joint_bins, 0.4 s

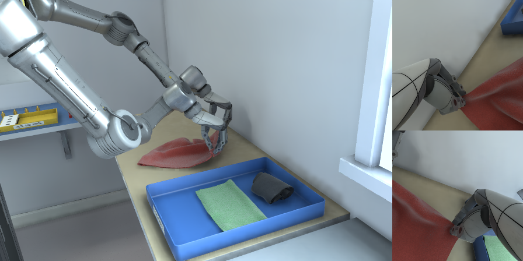R joints 30 2 -49 74 -14 -84 83, 637 -17 72, 2 0 -100, 89 -45 2, 2, tips 16 37 135, 19 56 136, 6 55 136, -11 51 132. L joints 64 37 -106 67 35 -14 67, 750 162 71, 2 -1 -100, -87 49 -2, 1, tips 16 -33 134, 25 -49 134, 5 -51 136, -11 -51 131. Torso joints 924. Base. Camera 198 -1016 571, 32 87 -37, 93 -37 -6

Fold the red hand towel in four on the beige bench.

128 128 129 131 128 125 126 0 128 128 128 128 128 128 128 128 128 128 128 128 129 130 128 132 128 126 128 0 128 128 128 128 128 128 128 128 128 128 128 128 128 128 128 128
